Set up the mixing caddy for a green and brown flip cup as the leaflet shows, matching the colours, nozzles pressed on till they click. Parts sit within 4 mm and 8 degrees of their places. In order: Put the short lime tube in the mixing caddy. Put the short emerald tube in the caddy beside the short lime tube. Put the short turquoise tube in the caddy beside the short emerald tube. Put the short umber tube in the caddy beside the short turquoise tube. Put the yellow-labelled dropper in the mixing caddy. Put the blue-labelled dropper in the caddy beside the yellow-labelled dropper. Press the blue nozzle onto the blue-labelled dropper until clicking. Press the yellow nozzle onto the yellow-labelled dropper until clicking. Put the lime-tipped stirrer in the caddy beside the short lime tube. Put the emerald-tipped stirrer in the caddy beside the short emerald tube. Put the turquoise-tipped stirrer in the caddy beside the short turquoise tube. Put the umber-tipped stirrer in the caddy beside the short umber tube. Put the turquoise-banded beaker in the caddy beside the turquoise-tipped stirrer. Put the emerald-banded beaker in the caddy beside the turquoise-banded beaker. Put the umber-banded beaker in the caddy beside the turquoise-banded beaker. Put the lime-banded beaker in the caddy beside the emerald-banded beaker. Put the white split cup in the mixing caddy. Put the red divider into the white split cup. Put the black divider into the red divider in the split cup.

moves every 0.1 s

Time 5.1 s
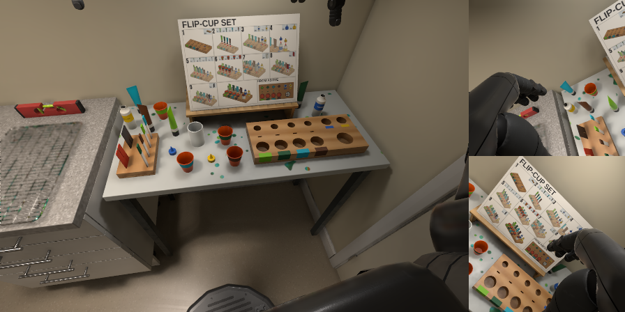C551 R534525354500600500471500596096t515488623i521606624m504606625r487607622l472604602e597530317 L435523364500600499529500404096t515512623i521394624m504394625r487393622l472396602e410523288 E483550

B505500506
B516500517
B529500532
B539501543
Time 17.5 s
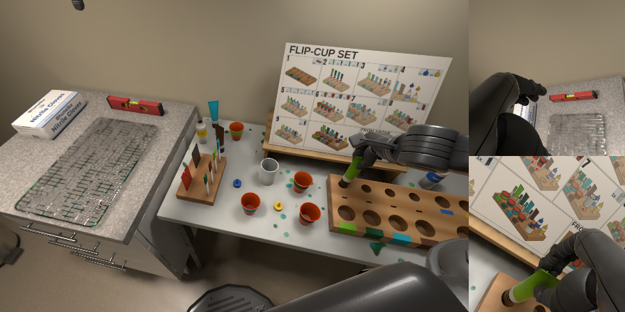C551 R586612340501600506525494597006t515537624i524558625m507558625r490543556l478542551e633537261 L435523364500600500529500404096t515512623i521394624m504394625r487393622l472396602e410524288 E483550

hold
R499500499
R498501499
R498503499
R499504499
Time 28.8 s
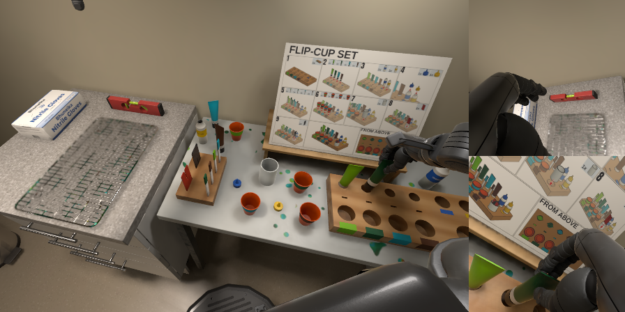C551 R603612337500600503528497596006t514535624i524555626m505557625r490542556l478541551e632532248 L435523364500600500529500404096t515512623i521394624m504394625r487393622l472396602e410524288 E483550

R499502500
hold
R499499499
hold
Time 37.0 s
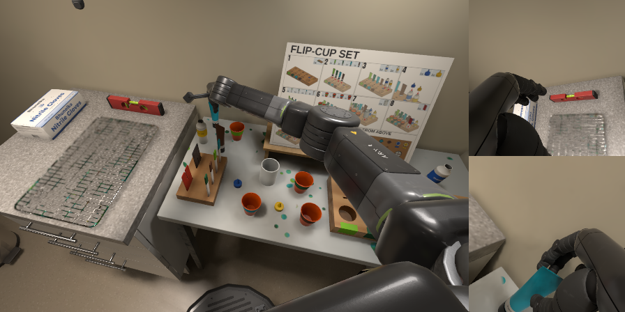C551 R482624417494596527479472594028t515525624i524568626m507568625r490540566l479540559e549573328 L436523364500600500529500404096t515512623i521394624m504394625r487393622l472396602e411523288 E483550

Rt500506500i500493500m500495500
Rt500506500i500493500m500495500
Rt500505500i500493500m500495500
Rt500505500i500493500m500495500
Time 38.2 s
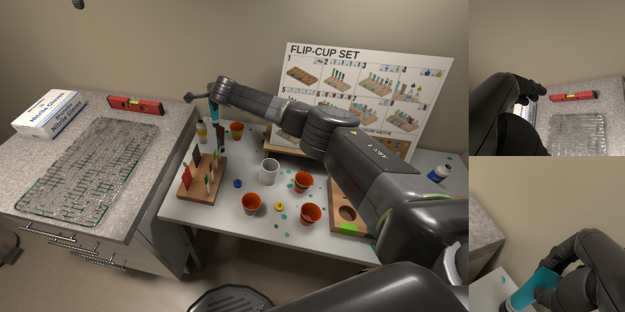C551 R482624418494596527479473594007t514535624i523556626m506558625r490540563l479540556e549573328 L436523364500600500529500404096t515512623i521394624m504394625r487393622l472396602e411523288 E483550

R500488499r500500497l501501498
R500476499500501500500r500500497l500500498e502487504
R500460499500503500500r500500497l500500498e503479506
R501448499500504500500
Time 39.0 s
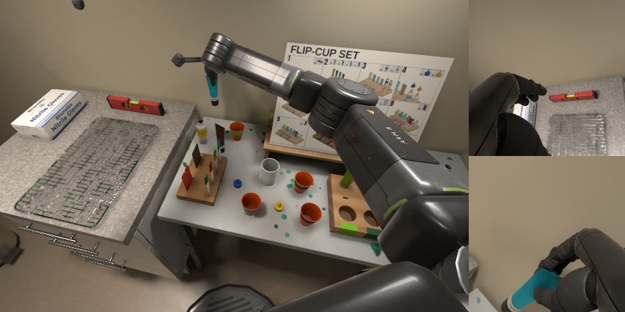C551 R483594416497596527487472595006t514535625i523556626m507558625r491541557l479541552e552560331 L436523364500600500529500404096t515512623i521394624m504394625r487393622l472396602e411523288 E483550

R520463463500505500500e534485500
R526477453500505500500e538493498
R529491446499505500500r500501499e542501494
R530497445499505500500
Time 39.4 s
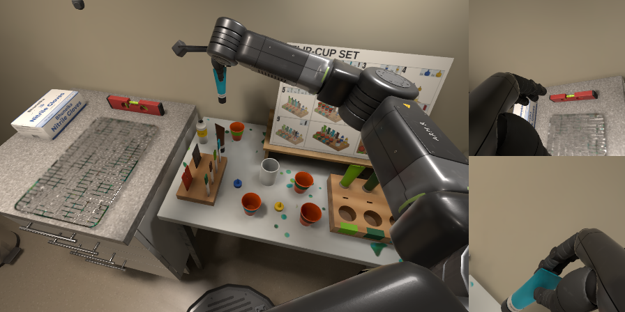C551 R492583400498596528493471596006t514535625i523556626m507558625r490542556l478542551e567556331 L436523364500600500529500404096t515512623i521394624m504394625r487393622l472396602e410523288 E483550

R534501447499505499500
R537501451499505499500
R542500455499505500500e541501485
R545500458499505500500e543499482
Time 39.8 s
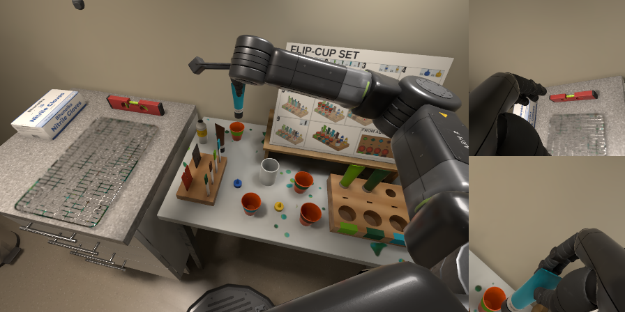C551 R506583381500596529500471596006t514535625i523556626m507558625r490542556l478542551e583558326 L436523364500600500529500404096t515512623i521394624m504394625r487393622l472396602e410523288 E483550

R550500463499505500500e545497478
R553500468499505499500
R555500472499505499500
R556500475499505500500
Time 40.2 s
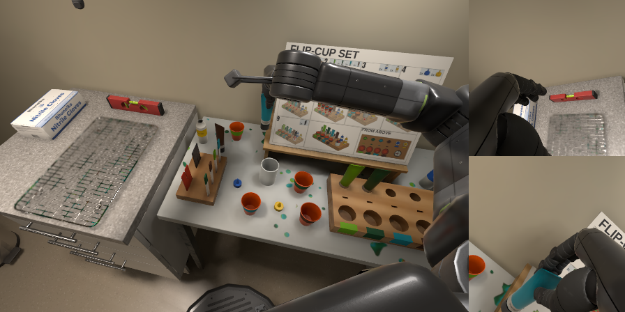C551 R526583368502596528506472596006t514535625i523556626m507558625r490542556l478542551e601556316 L436522364500600500529500404096t515512623i521394624m504394625r487393622l472396602e410523288 E483550

R557500477499505500500
R557500477499505500500
R556499477499505499500
R557499477499505500500
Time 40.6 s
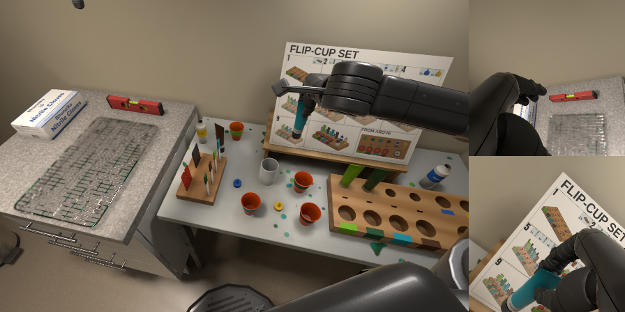C551 R549583359504596527512472595006t514535625i523556626m507558625r490542556l478542551e619553298 L435523364500600500529500404096t515512623i521394624m504394625r487393622l472396602e410523288 E483550

R556498477500505500500
R557499477500506500500
R556498477500505499500
R557499477500504500500e518477424
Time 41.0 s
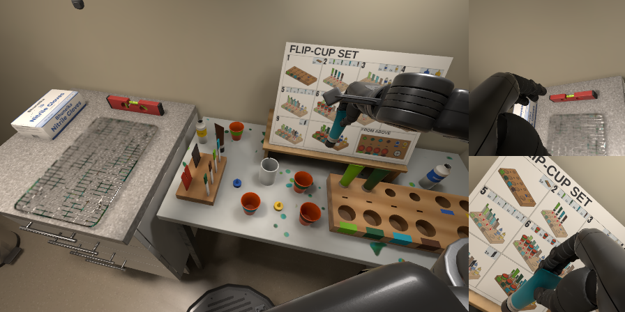C551 R571583351506596527519472594006t514535625i523556626m507558625r490542556l478542551e631545273 L435523364500600500529500404096t515512623i521394624m504394625r487393622l472396602e410523288 E483550

R557498477500502500500e511479421
R556498477e503482423
R556498477e496481427
R556500478e491483434
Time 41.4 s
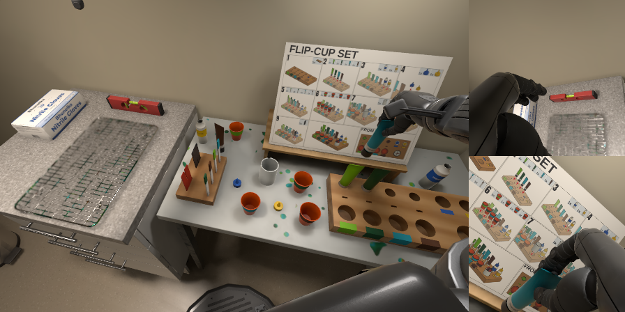C551 R593583343506596527521472594006t514535625i523556626m507558625r490542556l478542551e633537243 L435523364500600500529500404096t515512623i521394624m504394625r487393622l472396602e410523289 E483550

R556503478e487485442
R554510479e486488453
R545525482e490497468
R535539487
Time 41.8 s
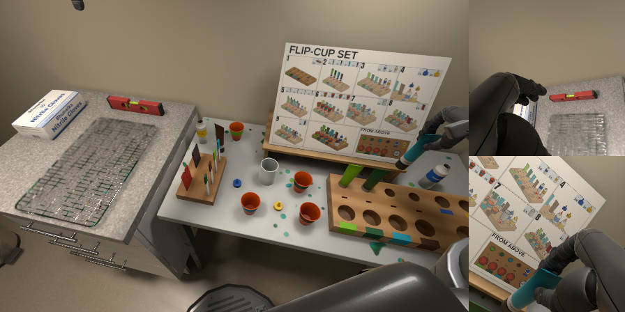C551 R612586335506596527521472594006t514535625i523556626m507558625r490542556l478542551e628533224 L435523364500600500529500404096t515512623i521394624m504394625r487393622l472396602e410523289 E483550

R520550493
R508551497
R500542499
R498529500
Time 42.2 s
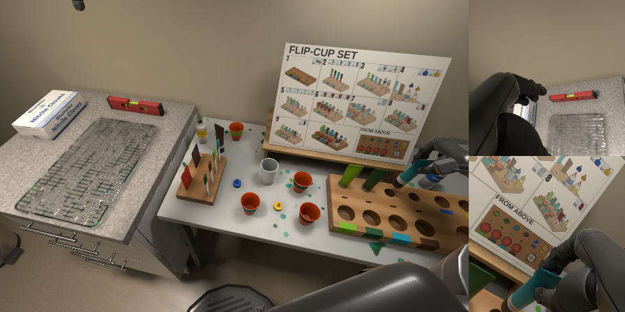C551 R620608332506596527521472594006t514535625i523555626m507558625r490542556l478542551e629543224 L435523364500600500529500404096t515512623i521394624m504394625r487393622l472396602e409524289 E483550

R498513500
R498504500
hold
hold
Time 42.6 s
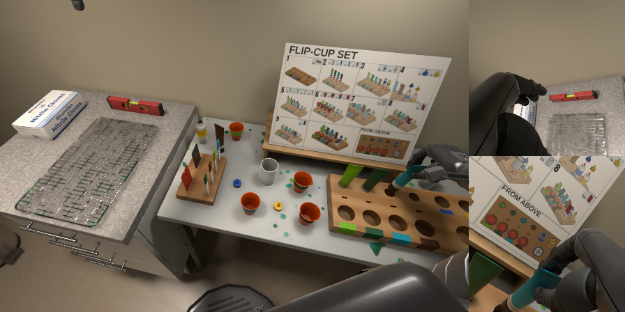C551 R619611333506596527521472594006t514535625i523555626m507558625r490542556l478542551e629545224 L435523364500600500529500404096t515512623i521394624m504394625r487393622l472396602e409524289 E483550

R499499500498503501500
R499500501496507503500
R499500501495509504500
R499500501495508503500
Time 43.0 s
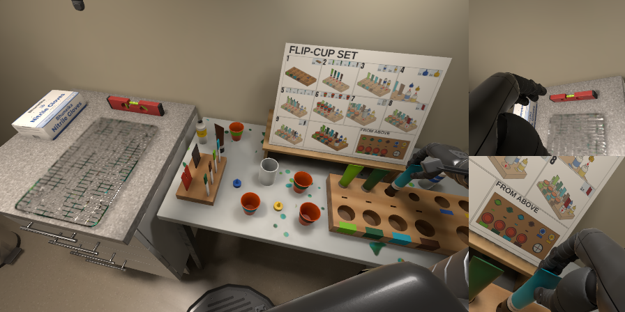C551 R619612333504597522530478593006t514535625i523555626m507558625r490542556l478542551e630545227 L435523364500600500529500404096t515512623i521394624m504394625r487393622l472396602e410524289 E483550

R499500500496505502500
R499501500t504524491i498488496r500501500
hold
hold
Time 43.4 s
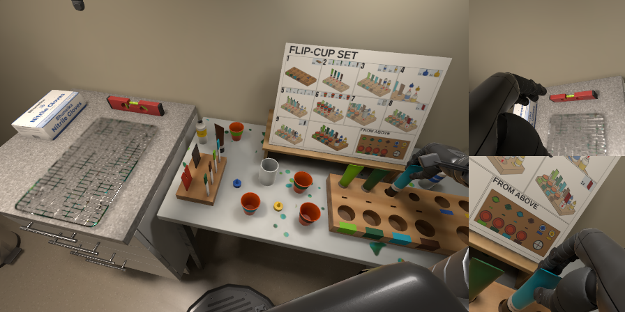C551 R619612333504598519533481593006t514535625i524555626m507558625r490543556l478542551e631545229 L435523364500600500529500404096t515512623i521394624m504394625r487393622l472396602e410524289 E483550

hold
R498499500
R497500501
R498501501
R499502500
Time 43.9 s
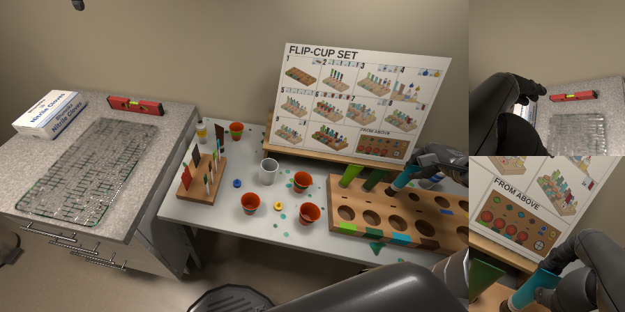C551 R619613333504598519533481593006t514535625i524555626m507558625r490543556l478542551e631545229 L435523364500600500529500404096t515512623i521394624m504394625r487393622l472396602e410524289 E483550

R499502500
R498502500
R499503500
R499505500
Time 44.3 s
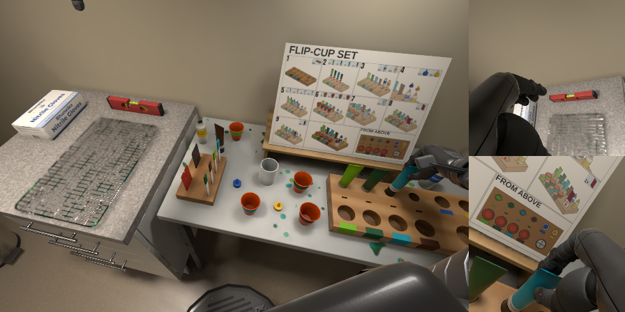C551 R619614333504598519533481593006t514535625i524555626m507558625r490543556l478542551e631546229 L435523364500600500529500404096t515512623i521394624m504394625r487393622l472396602e409524289 E483550

R499508500
R498511500
R499512499
R499512499e500511500
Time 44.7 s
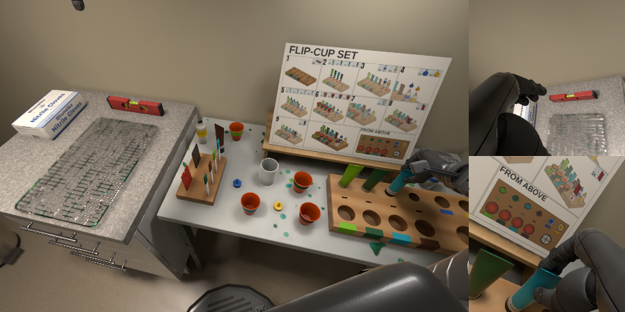C551 R619619333504598519533481593006t514535625i524555626m507558625r490543556l478542551e631548230 L435523364500600500529500404096t515512623i521394624m504394625r487393622l472396602e410524289 E483550

R499509500e500510501
R499506500e500507501
R499502500e500502502
R499501499
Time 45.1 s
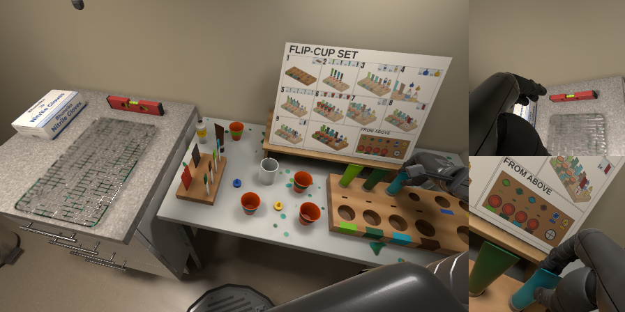C551 R619621333504598519533481592006t514535625i524555626m507558625r490543556l478542551e631550231 L435522364500600500529500404096t515512623i521394624m504394625r487393622l472396602e410523289 E483550

hold
hold
hold
Rt502512496i499494498m499495498
Rt501500500i500499500m500499500
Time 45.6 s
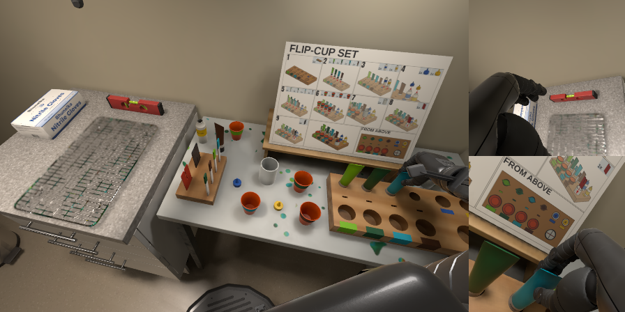C551 R619621333504598519533481592007t514534625i525555626m507558625r490543556l478542551e631550230 L435522364500600500529500404096t515512623i521394624m504394625r487393622l472396602e410523289 E483550

Rt500499500i500501500m500501500
Rt500499500i499502500m500502500
Rt500499500i499502500m500503500
Rt500498500i500503500m500503500
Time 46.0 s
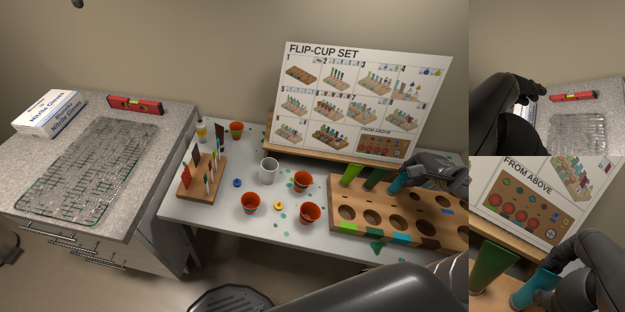C551 R619621333504598519533481593012t514532625i524558627m507561625r490543556l478542551e631550230 L435522364500600500529500404096t515512623i521394624m504394625r487393622l472396602e410523289 E483550

Rt501493499i500510499m500507500r500498503l500498503
Rt501495499m500505500r500497504l500499503
Rt501498500i500505499m500502500r500498506l501498506
Rt500501500l500499503
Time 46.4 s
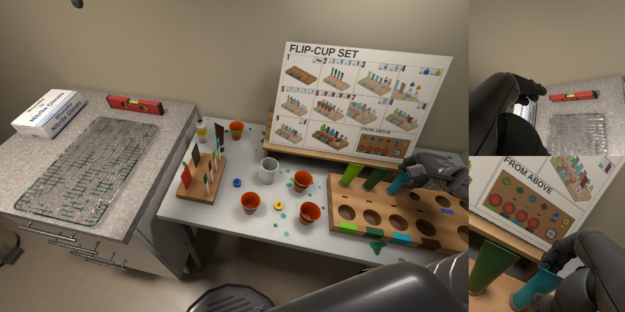C551 R619621333504598519533481593024t515527624i524566625m507566625r490540562l479540556e631550230 L435522364500600500529500404096t515512623i521394624m504394625r487393622l472396602e410523289 E483550

R499493500i500499500m499500500l500500503
R499484500r500500502l500500502
R499474500r500500502
R499466500r500500502l500500501
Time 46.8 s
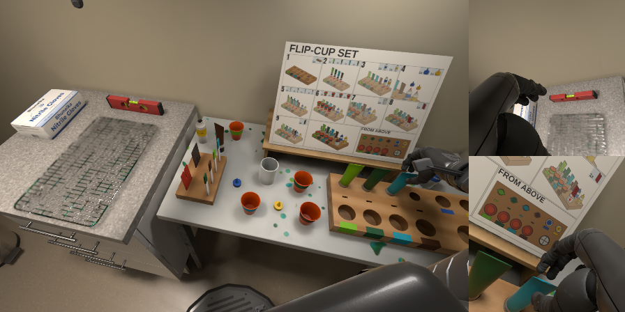C551 R619615333504598519533481593022t515528624i524566626m506566625r490540564l478540558e631547229 L435522364500600500529500404096t515512623i521394624m504394625r487393622l472396602e410523288 E483550

R489467504500501500500t500497500i500503500m500503500r500500502l500500501
R472475511499502500500
R455486518498503500500t500498500i500502500
R447493521498503500500l501499501
